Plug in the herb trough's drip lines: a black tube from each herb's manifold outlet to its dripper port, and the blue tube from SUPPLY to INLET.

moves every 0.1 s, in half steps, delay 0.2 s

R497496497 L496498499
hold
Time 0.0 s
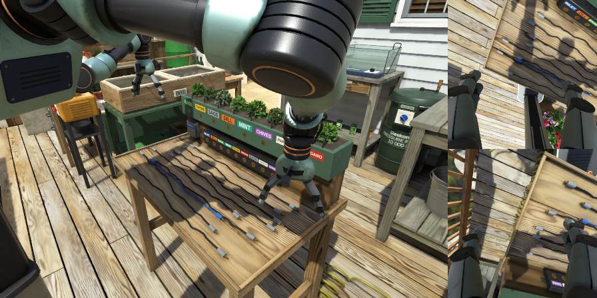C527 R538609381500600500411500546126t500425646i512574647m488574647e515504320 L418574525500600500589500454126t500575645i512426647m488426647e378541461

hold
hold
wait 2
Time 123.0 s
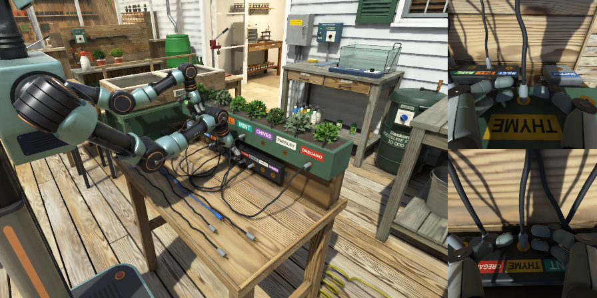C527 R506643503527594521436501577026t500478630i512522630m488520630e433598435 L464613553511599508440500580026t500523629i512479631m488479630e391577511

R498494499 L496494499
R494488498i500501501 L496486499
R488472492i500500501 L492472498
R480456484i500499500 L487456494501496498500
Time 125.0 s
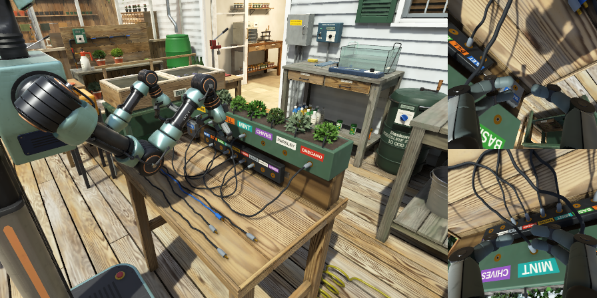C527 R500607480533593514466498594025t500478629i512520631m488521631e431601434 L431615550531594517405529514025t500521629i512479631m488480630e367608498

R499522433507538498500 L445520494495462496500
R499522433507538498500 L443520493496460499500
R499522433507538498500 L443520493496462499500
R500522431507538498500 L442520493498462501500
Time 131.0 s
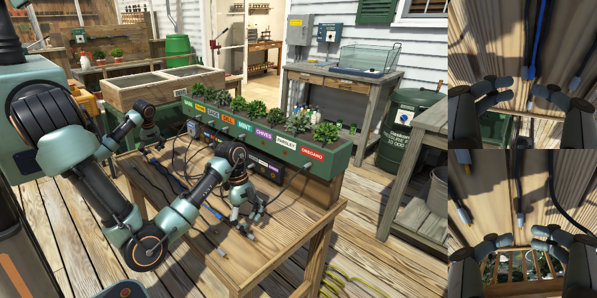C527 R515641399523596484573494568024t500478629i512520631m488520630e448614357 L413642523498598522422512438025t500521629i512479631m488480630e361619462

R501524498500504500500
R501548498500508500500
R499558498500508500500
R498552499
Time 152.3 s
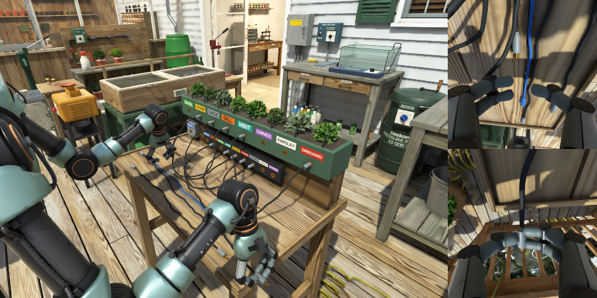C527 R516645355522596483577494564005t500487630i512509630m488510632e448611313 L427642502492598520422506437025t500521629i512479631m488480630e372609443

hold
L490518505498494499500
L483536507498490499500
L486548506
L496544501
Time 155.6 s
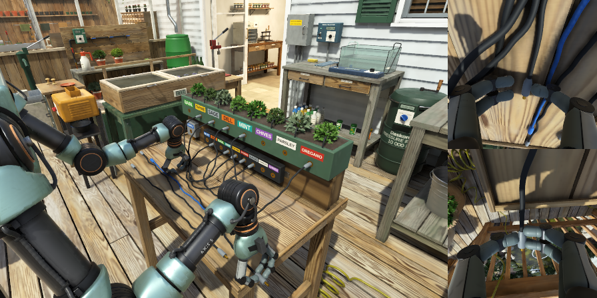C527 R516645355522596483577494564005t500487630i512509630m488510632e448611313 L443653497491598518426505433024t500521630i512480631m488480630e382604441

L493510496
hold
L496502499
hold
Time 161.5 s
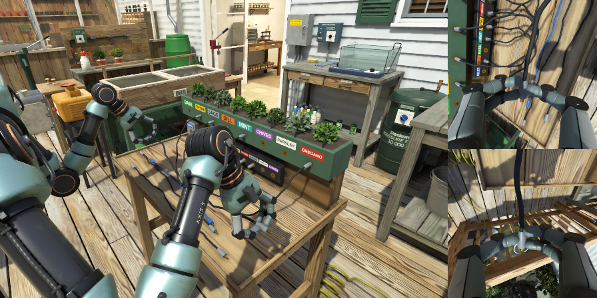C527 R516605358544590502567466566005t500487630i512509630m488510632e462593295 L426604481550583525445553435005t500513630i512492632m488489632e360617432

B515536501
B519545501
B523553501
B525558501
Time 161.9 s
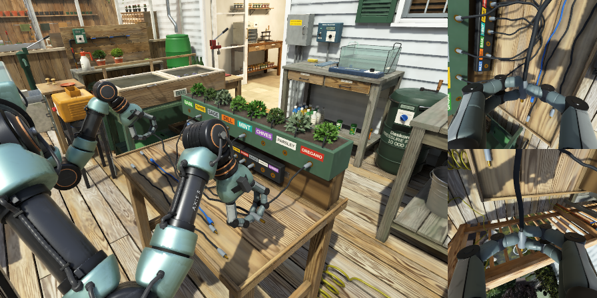C527 R513605369544590502567466566005t500487630i512509630m488510632e460594305 L423605493550583525445553435005t500513630i512492632m488489632e357617441

B526561501
B527563501
R496496499 B527564501
B527564501
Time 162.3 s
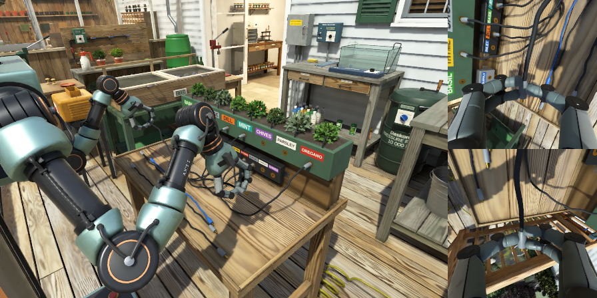C527 R505605396544590501567466567005t500487630i512509630m488510632e453593329 L415605519550583525445553435005t500513630i512492632m488489632e350617465

B526561501
B524555501
B521548501
B517540500
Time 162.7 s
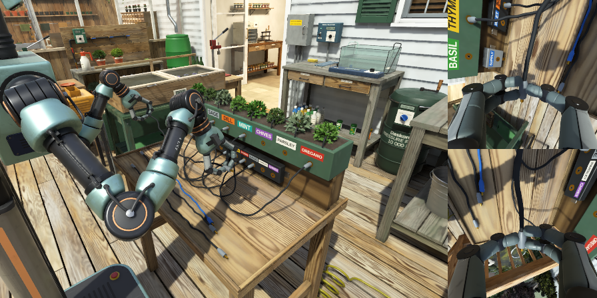C527 R497604423544590501566466567005t500487630i512509630m488510632e445593356 L407605546550583525446553435005t500513630i512492632m488489632e342617492

B512529500
B508520500
hold
hold
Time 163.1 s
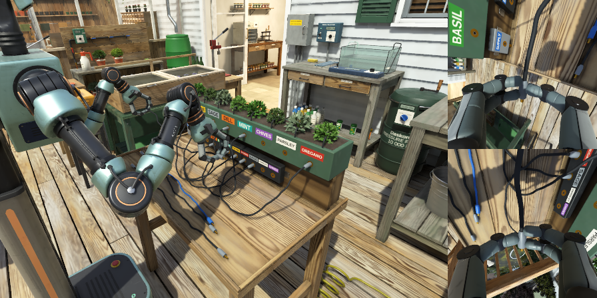C527 R493604439544590501566466567005t500487630i512509630m488510632e440593374 L402605562550583525446553435005t500513630i512492632m488489632e337617510

hold
hold
hold
L496500505
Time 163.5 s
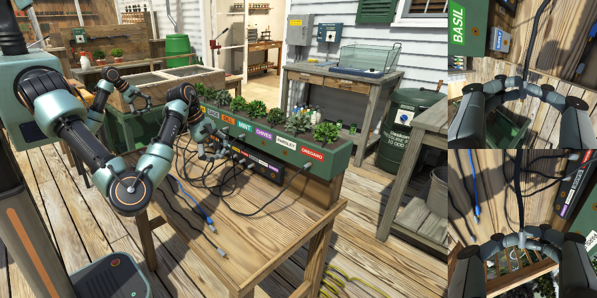C527 R493605439544590502566466567005t500487630i512509630m488510632e439593376 L402604562550583526446553435005t500513630i512492632m488489632e336617512

hold
hold
hold
R499498510501494498500 L502498501502504501500
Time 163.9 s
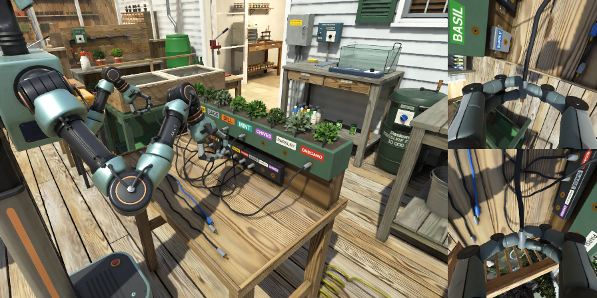C527 R493605440544590502566466567005t500487630i512509630m488510632e439593376 L402605562550583525446553435005t500513630i512492632m488489632e336617512

R501498525501488496500 L506500502503510503500
R505498547500478494500 L513500504505518506500
R508498563498470493500 L520502504507524506500
R503498572496464493500 L524500505508526507500
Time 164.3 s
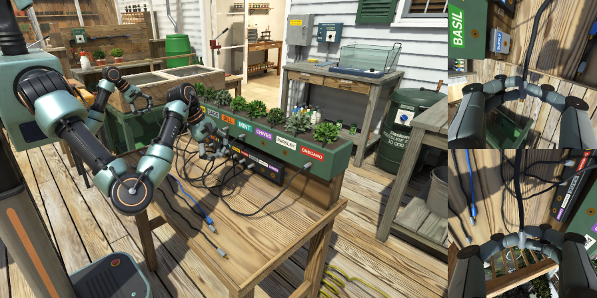C527 R493605443546589505562465570005t500487630i512509630m488510632e439596379 L403605562550583525442553438005t500513630i512492632m488489632e337617512

R498496570494462492500 L522502504510528507500
R491498564492462491500 L522500504510528507500
R485498558492462493500 L522500502510528507500
R481498557489464495500 L524500503510528507500
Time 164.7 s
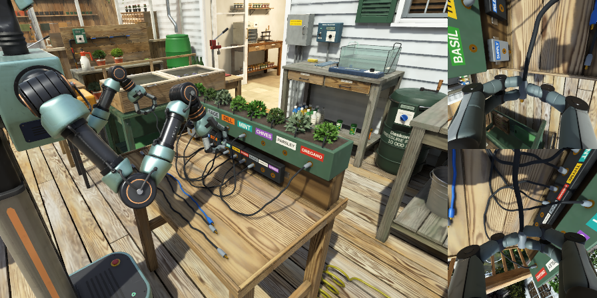C527 R494605457547587514541465584005t500487630i512509630m488510632e434606398 L408605563549585520429553454005t500513630i512492632m488489632e340615514

R483498557489464495500 L524502503510528507500
R483500557489464495500 L524502505512526508500
R483500556489464495500 L524500505512526508500
R483498556487464496500 L524500503512526510500
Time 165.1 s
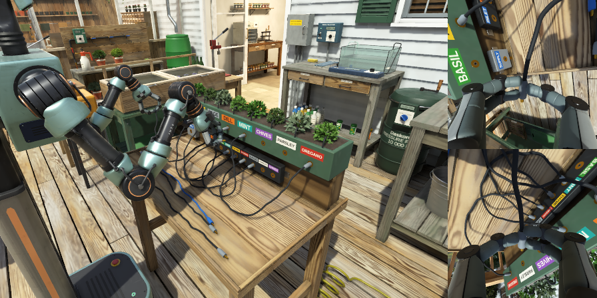C527 R491605471546586520513471595005t500487630i512509630m488510632e426611418 L414606564548586517417551475005t500513630i512492632m488489632e346613516

R483498557486464498500 L522500502510528509500
R482498559486464498500 L524500503510528509500
R483498557486464498500 L524500505510526509500
R483498556486464498500 L524500503510526509500
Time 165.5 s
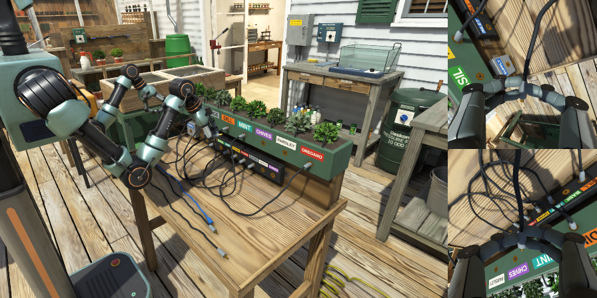C527 R487605483542588523487480597005t500487630i512509630m488510632e420611434 L419607565545588514411546496005t500513630i512492632m488489632e351610517

R483498556485464500500 L525500501510528509500
R483498556485464500500 L524500503510528509500
R483498556487464502500 L524500503510528509500
R483498556487464502500 L524500503510526509500
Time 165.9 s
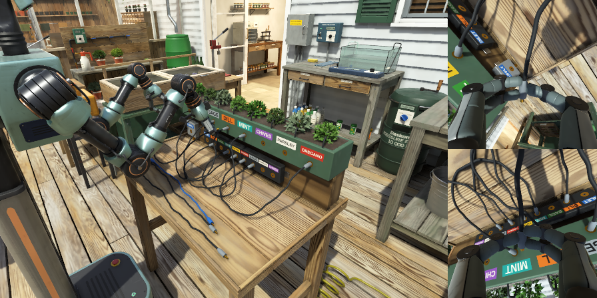C527 R484605493537590524466489593005t500487630i512509630m488510632e417608443 L424607566542590512409540514005t500513630i512492632m488489632e355607518

R484500554489464503500 L524500503507528511500
R485504550490466505500 L524500503507528511500
R488512547489470507500 L524500503509528511500
R492532533486480511500 L525500501509526513500
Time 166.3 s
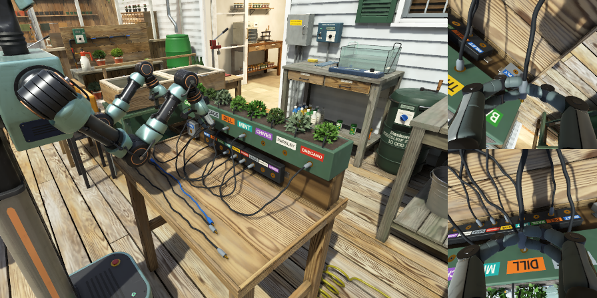C527 R481606506528593524441497581005t500487630i512509630m488510632e416602454 L430608567537593509412531536005t500513630i512492632m488489632e361602520

R495554517484490512500 L523500501509526513500
R498568506486494511500 L522500502508526515500
R498572501492498506500 L522500502506524514500
R498576499497500503500 L520498502506524514500
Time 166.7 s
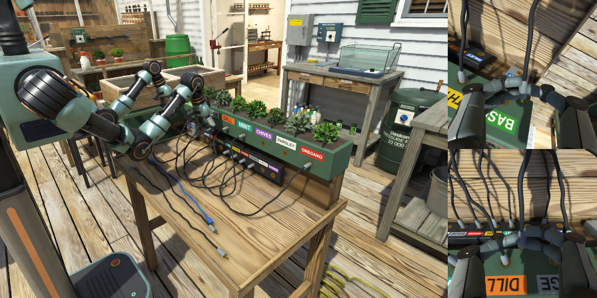C527 R480614511520596518433500575005t500487630i512509630m488510632e417600457 L434609568530595509417521552005t500513630i512492632m488489632e365599521

R499574504 L521500500507524517500
R504570516 L520500502507524519500
R510562530 L520500502505522518500
R513556539500500500500 L521506506502518515500
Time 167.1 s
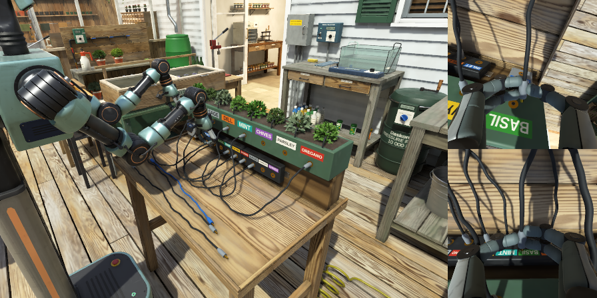C527 R480630512517597515433500574005t500487630i512509630m488510632e415603454 L439609568520598509426509566005t500513630i512492632m488489632e370593523

R516548538 L519512508500512513500
R513534527 L514514508500508508500
R509518513501500498500t500520485i500484490m500481488 L507510504
R505506506 L502504501
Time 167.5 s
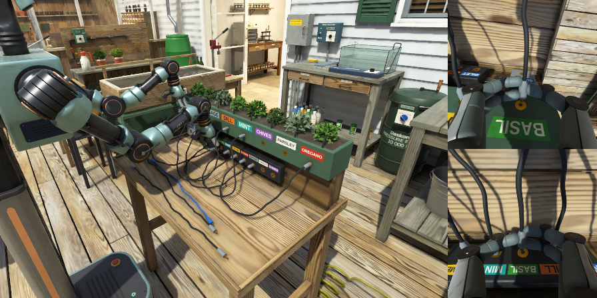C527 R483641519517597515433501574005t500487630i512509630m488510632e417601456 L443611570510599508433501575005t500513630i512492632m488489632e375586526

Rt500518487i500486491m500483489
R499498498500500500500
hold
R500496500 L500498500
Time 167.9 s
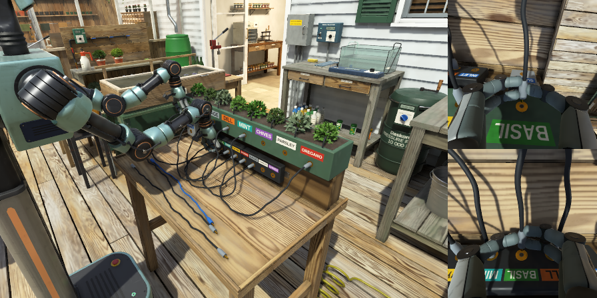C527 R484643521518597515433501574005t500487630i512509630m488510632e418600456 L444612570510599508434501575005t500513630i512492632m488489632e375585526

R507496506498500499500 L505498506499500502500
R512494510498498501500 L512498510499502502500
R516494511 L513500512
R514496510 L514500510
R512498510 L512498510
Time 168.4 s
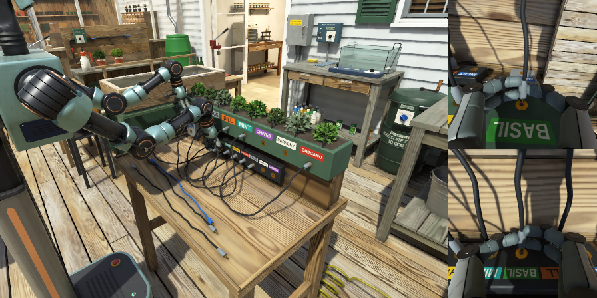C527 R486643522517598514432501574005t500487630i512509630m488510632e421597458 L445613572509599508435500576005t500513630i512492632m488489632e376581529

R510496509t500519486i500485491m500482489 L510496509
R510496509t500521483i500483489m500480487 L508496507
Rt500523481i500481487m500478485 L508496507
Rt500524480i500480487m500477484
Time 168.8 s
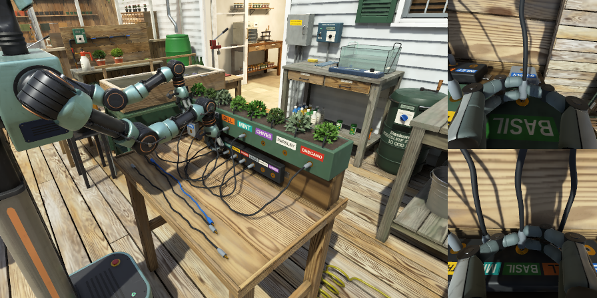C527 R488643523516598513432501574005t500487630i512509630m488510631e423595459 L447613573509599507435500576005t500513630i512492632m488490632e377579530

hold
hold
hold
hold
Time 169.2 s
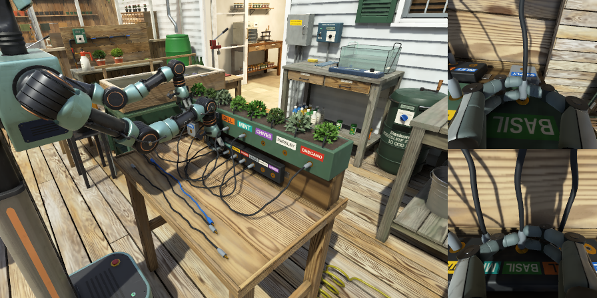C527 R488643524516598513432501574005t500487630i512509630m488510632e424594459 L448613574509599507435500576005t500513630i512492632m488490632e377578531

R512496510 L512496510
R519496514 L518498516501500496500
R525496520 L523498520
R530494524 L528496525
R525496520 L527496523502500499500
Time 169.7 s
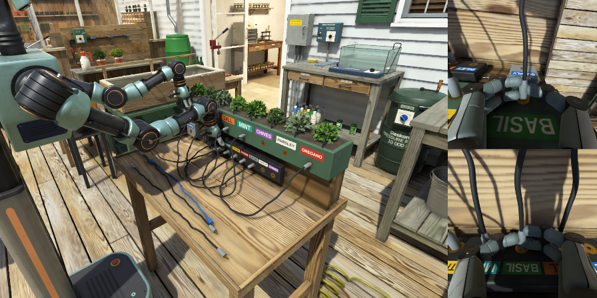C527 R488643524516598513432501574005t500487630i512509630m488510631e425593460 L448613574509599507435501576005t500513630i512492632m488490632e378577531

R517496513 L518498516
R507496504 L508498507
R497496497 L496500499
R495496496 L494500498
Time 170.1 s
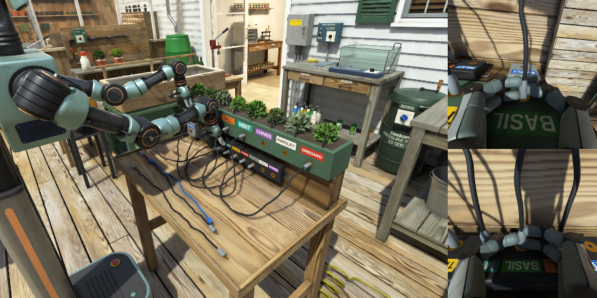C527 R489643525516598513432501574005t500487630i512509630m488510632e427590460 L449613575509599507435500576005t500513630i512492632m488490632e378574533

L494498498
L496498499
R499496498
Rt500523482i500481488m500478486
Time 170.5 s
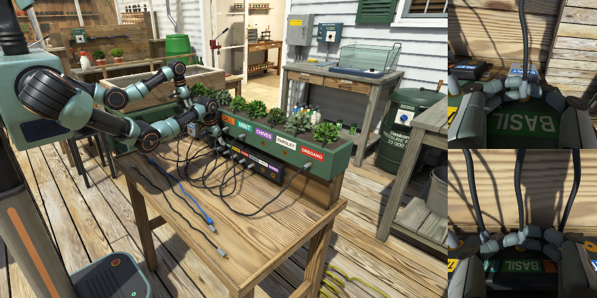C527 R489643525516598513432501574005t500487630i512509630m488510632e424593459 L449613575510599508435501576005t500513630i512492632m488490632e377578531

Rt500520485i500484490m500481488 L498498499t500481486i500516488m500515489
Rt500521485i500483490 L500498500t500495495i500501495m500502495
Rt500523482i500481488m500479486 Lt500505499i500491498m500493498
Rt500525479i500480486m500477483 Lt500507500i500489499m500491499
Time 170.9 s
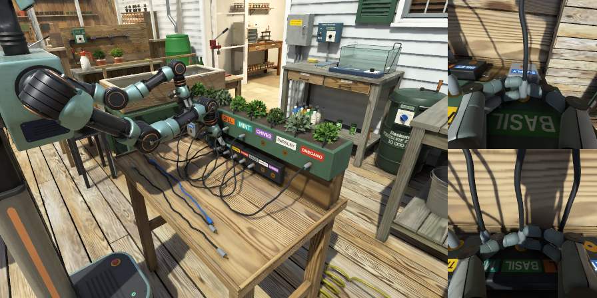C527 R489643525517598514432501574005t500487630i512509630m488510632e424594459 L449613575510599508435500576006t500513630i512492632m488489631e377578531

Lt500508501i500489499m500491500
Lt500505501i500494500m500492501
Lt500501500i500499500
Lt500499500
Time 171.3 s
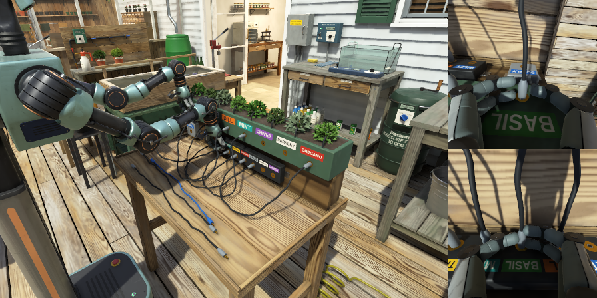C527 R489643525517598513432501574005t500488630i512509631m488510632e424593459 L449613575510599508435500576022t500521629i512481630m488482630e377578531

L499498498501502498500
L495502496506506493500m500498501
L493504496511510491500m500499501
L493502494508508494500m500500501
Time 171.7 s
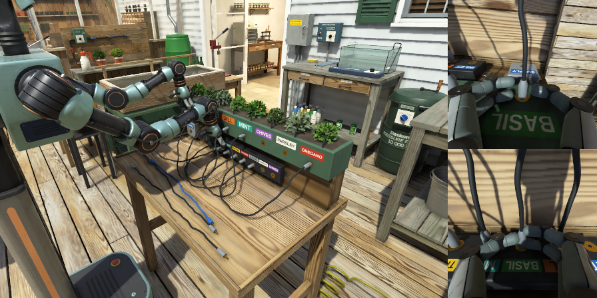C527 R489643525517598513432501574005t500488630i512509631m488510632e424593459 L449613575511599508436501577022t500520629i512481630m488479630e377579531

Rt500523482i500481488m500478486 Lm500502500
Rt500525479i500480486m500477483 Lm500503500
R497498497
hold
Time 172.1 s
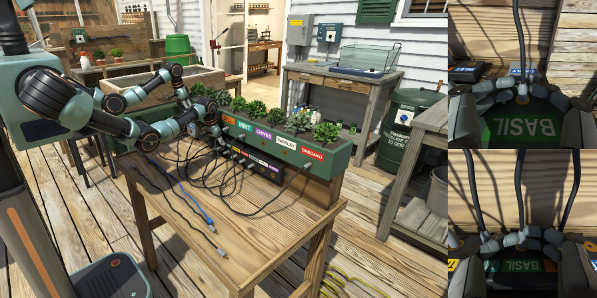C527 R489643525517598513432501574005t500488630i512509631m488510632e424594459 L448614575515598512439499579022t500520629i512481630m488480631e375583528

hold
hold
L497496497
hold
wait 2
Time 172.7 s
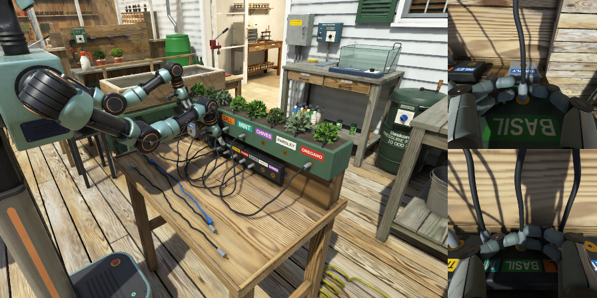C527 R489643525517598513432501574005t500488630i512509631m488510632e424594459 L448614574515598512439499579021t500520629i512481630m488481631e375583528

Lt500496500i500505500m500505500
hold
Lt500496500m500505500
Lt500497500i500505500m500505500
Lt500497500i500505500m500505500
Lt500502500m500505500
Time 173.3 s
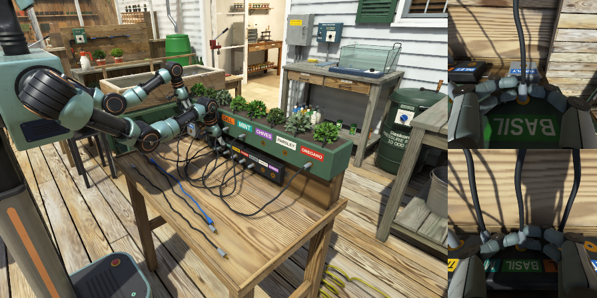C527 R489643525517598513432501574005t500488630i512509631m488510632e424594459 L448614574515598512439499579013t500516629i512486630m488486631e375584528

Li500505500m500500499
Li500505500
Li500502500
Lt500490495i500505496m500508496
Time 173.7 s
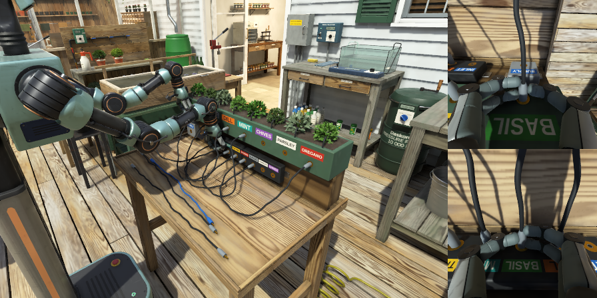C527 R489643525517598514432501574005t500488630i512509631m488510632e424594459 L448613574515598512439499579010t500517630i512490631m488489631e375583528

Lt500484491i500510493m500513494
Lt500487493i500508494m500511495
Lt500487492i500510494m500512494
Lt500485491i500512493m500514493
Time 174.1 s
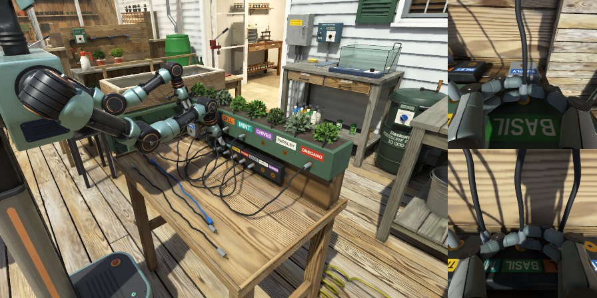C527 R489643525517598513432501574005t500488630i512509631m488510632e424594459 L448614574515598512439499579006t500514628i512492630m488490630e375583528

Lt500483490i500513492m500515492
Li500514492
Lt500483489m500516491
hold
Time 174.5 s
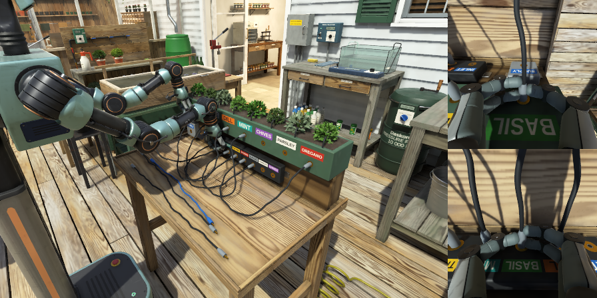C527 R489643525517598514432501574005t500488630i512509631m488510632e424594459 L448613574515598512439499579005t500513629i512492630m488490630e375584528

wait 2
Rt500522482i500482488m500479486 L503498503
Rt500511491i500493494m500491492 L508498507
Rt500497499i500506499m500505497 L514496510t500482488i500515490m500517490
Rt500491499i500511500m500510498 L517496513t500480486i500517489m500519489
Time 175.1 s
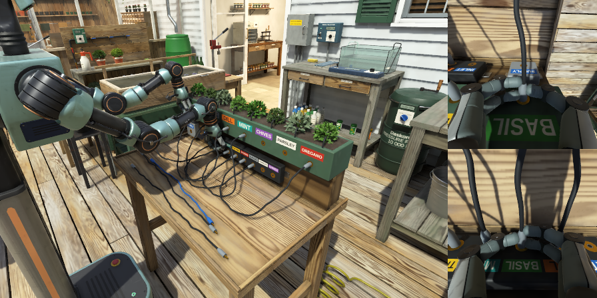C527 R489643524517598514432501574005t500488630i512509631m488510632e424594459 L448614574514598512439499579005t500513629i512492630m488490630e376583528

Rt500490500i500512500m500511499 Lt500478484i500519487m500520487
Rt500492500i500508501m500508501 L513496512t500477483i500520486m500521486
Rt500497500i500503500m500503500 L503496503
Rt500501500 L495498496
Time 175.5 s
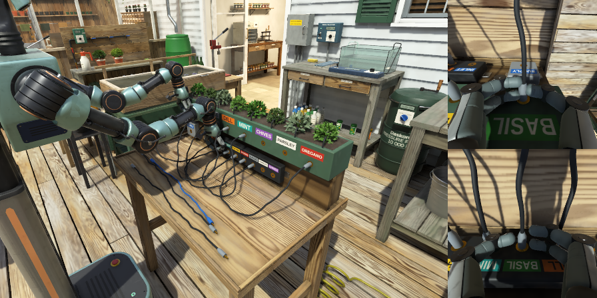C527 R488642524517598514432501574022t500479630i512519630m488519630e424593459 L448614574514598512439499579005t500513629i512492630m488490631e376581529

Rt500501500m500499500 L493498496
hold
hold
L497498497
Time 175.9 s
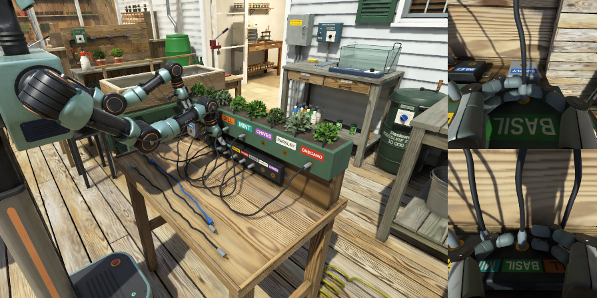C527 R489643525517598513432501574024t500479629i512520630m488520630e424593459 L448613574515598512439499579005t500513629i512492630m488490631e375584528

hold
hold
hold
R497498497t500499501
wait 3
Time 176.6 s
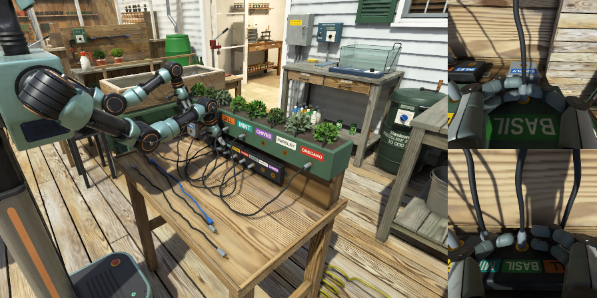C527 R489643524517598514432501574024t500479629i512520630m488520630e424594459 L448613574515598512439499579005t500513629i512492630m488490631e375584528

Lt500479484i500517488m500520487
Lt500490493i500506495m500508494
Lt500503500i500493499m500495499
Lt500508502i500488500m500490500
Lt500510502i500488500m500489500
Lt500508501
Lt500503499i500497500m500497500
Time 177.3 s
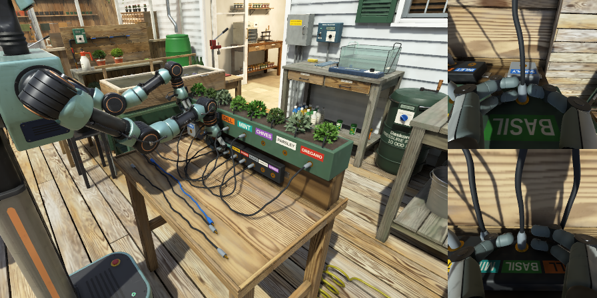C527 R489643524517598513432501574024t500479630i512520630m488520630e424594459 L448614574515598512439499579019t500519630i512483630m488482630e375584527

Lt500500499
Lt500499500i500501500m500501500
Rt500500499
R497492497 L497492497
R495482494 L495480496
R486464490 L491468495501498498500
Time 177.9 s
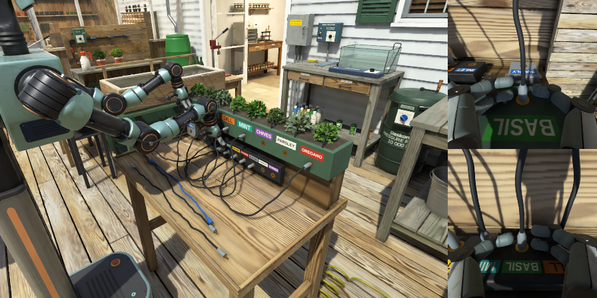C527 R489643524517598513432501574024t500479630i512520630m488520630e424594459 L448614574515598512439499579025t500522630i512480630m488480630e375584527

R477446480 L485454493501492498500
R470434474 L475462493500482500500
R475422478 L470480497500470500500
R484414485 L465500500501464498500
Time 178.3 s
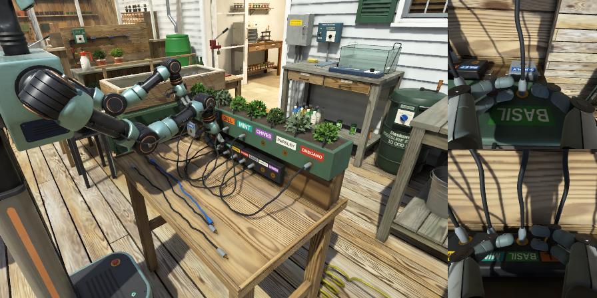C527 R487637522517598514432501574024t500479629i512520630m488520630e421596459 L446608573515598513437500578025t500522630i512480630m488480630e376583527

R492408493 L464508502501462498500
R494398498502500499500t500500501m500502501 L464508502500460494500
R494384500506500493500m500504501 L461504499497462489500
R493384496511504491500t500498501m500506501 L457502498496464484500
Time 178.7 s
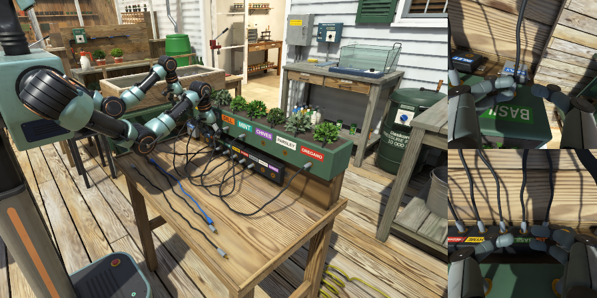C527 R484623519516598512432502574022t500480629i512520630m488517630e420595460 L441607574513598516421500561025t500522630i512480630m488480630e374587525

R491404489516512488500m500508501 L458502500497464482500
R490468476516520494500m500502500 L466508502496464484500
R498500470517530499500 L472512504496462486500
R500512466516536503500 L470512503496462486500
